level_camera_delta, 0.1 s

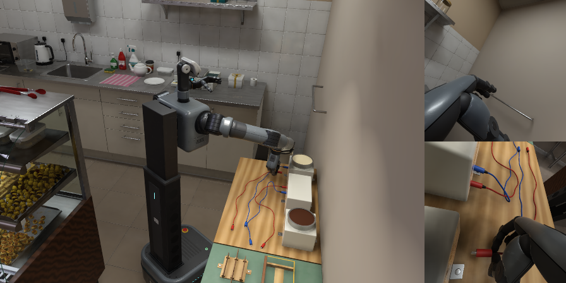R 447 1220 1766, 30 91 29, -62 41 -67, 0, tips 17 36 107, 24 53 109, 6 44 67, -13 41 60. L 45 811 2214, 85 23 -47, -52 42 -74, 96, tips 17 13 122, 29 -106 123, 6 -107 125, -18 -107 121. Base. Camera 1254, 2 49 87, 100 -3 0

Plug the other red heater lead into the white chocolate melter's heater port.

R508500498500500499500t501503499i500497499m500500500r500500500 L500500500 B500500500
